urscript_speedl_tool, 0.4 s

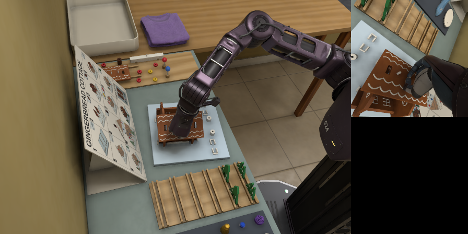R 53 781 573, -18 78 60, -15 58 -80, 0, tips 15 31 90, 16 45 91, 5 38 54, -9 35 48, -18 34 44. Base. Camera 1750, 4 79 62, 100 -5 0

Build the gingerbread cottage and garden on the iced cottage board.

speedl(in_tool([-0.001, 0.002, 0.006, 0.01, -0.03, 0.02]), a=5)
rq_move(254)
set_thumb([0.000, 0.000, 0.000])
set_index([0.000, 0.000, 0.000])
set_middle([0.000, 0.000, 0.000])
set_ring([0.000, 0.000, 0.000])
set_little([0.000, 0.000, 0.000])
set_base([0.000, 0.000, 0.000])
